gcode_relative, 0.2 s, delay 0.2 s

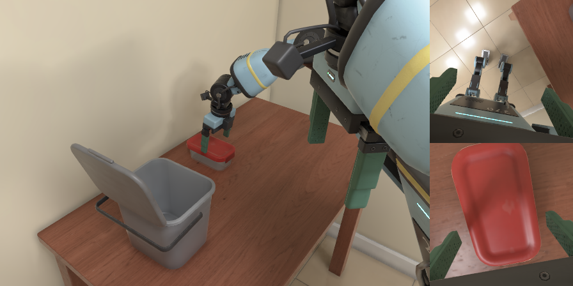R 417 -730 843, 11 -13 -99, -70 -71 2, 110. L 365 -6 1284, 0 0 -100, 0 -100 0, 110. Camera 542 322 1538, -10 -83 -55, -99 11 1

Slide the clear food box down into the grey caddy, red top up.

T1 G91 G1 X1.4 Y-2.0 Z-12.8
